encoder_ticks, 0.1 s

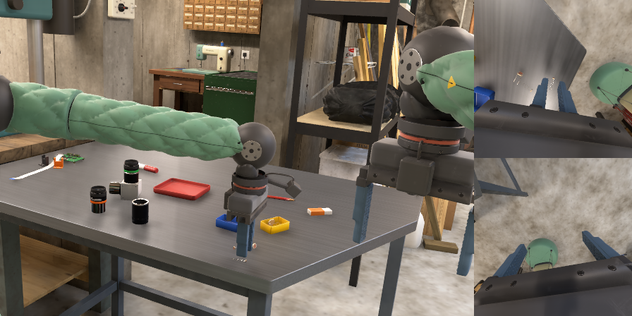R joints 91 63 -82 115 -86 98 -128, 692 -346 1030, 0 0 -100, 0 -100 0, 110. L joints 84 22 -92 82 85 -85 -15, 870 -7 851, 0 0 -100, -97 -26 0, 21. Torso joints 617. Camera 155 -450 1260, 80 54 -26, 57 -82 7
3082,2768,1115,3355,1066,3159,590,110,3003,2298,1006,2982,3013,1080,1880,21,617

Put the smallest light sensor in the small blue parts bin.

3082,2768,1115,3355,1065,3158,590,110,2996,2296,1000,2977,3007,1090,1874,21,617
